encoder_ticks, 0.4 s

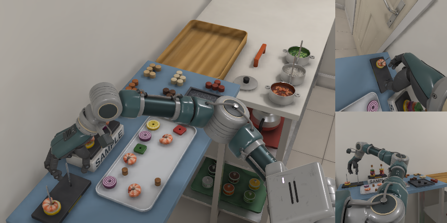R joints 107 23 -81 70 100 -72 -1, 640 20 117, 1 0 -100, 65 76 1, 46, tips 15 16 124, 24 77 125, 7 78 125, -10 40 66, -21 39 59. Torso joints 456. Base. Camera 27 513 957, 42 -64 -65, -83 -55 0
3264,2314,1122,2839,3181,1231,2040,46,15,16,124,24,77,125,7,78,125,-10,40,66,-21,39,59,456,0,0,2048

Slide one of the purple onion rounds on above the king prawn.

3217,2353,1171,2827,3269,1176,1799,46,15,16,124,24,77,125,7,78,125,-10,40,66,-21,38,59,456,0,0,2048
